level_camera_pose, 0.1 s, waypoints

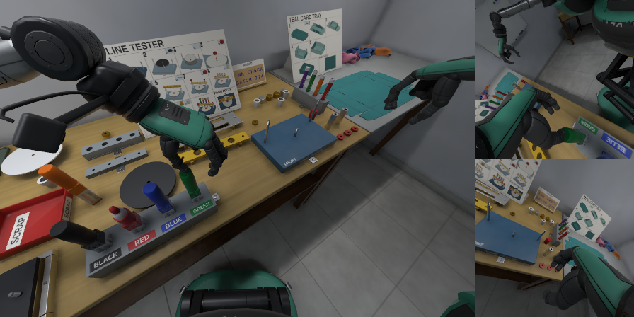R 405 227 333, 0 100 -1, -24 1 97, 46, tips 15 16 124, 24 77 125, 6 77 126, -10 41 66, -22 39 59. L -77 256 183, -2 100 1, -100 -2 -3, 38, tips 15 -20 124, 24 -73 125, 6 -73 125, -10 -40 66, -21 -39 59. Base. Camera 428, 0 78 63, 100 -1 0
R601557333500600499476501597046t500500500i500500500m500500500r500500500l500500500 L481564296498600501400498497038t500500500i500500500m500500500r500500500l500500500 B500500500

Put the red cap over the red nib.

R601556334500600499476501597047t501499500r500501500 L481567296500600500400500497039t500502501i500499500 B500501500
